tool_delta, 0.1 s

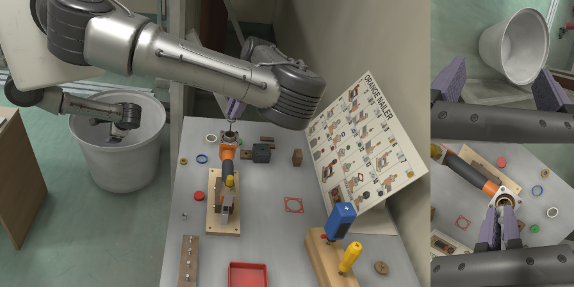R 100 605 799, -27 93 -25, -69 0 72, 9. L -321 902 1042, -53 72 45, -3 -54 84, 94. Base. Camera 891, 5 67 74, 100 -8 0

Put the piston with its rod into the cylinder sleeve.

R498500506500500500491 B500500500
